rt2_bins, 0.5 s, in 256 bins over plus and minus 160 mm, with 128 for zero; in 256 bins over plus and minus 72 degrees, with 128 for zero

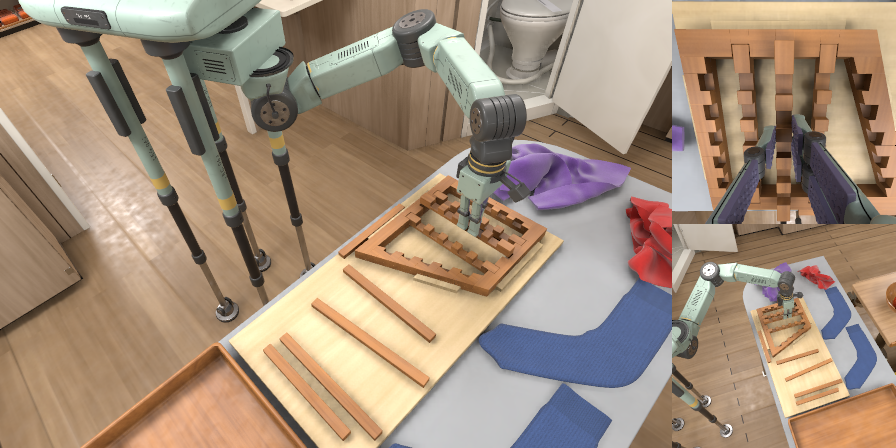R 745 -128 70, -1 0 -100, -39 -92 0, 17. Camera 783 -760 735, -33 59 -74, 91 41 -9

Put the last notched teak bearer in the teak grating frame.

0 128 127 123 127 129 128 255
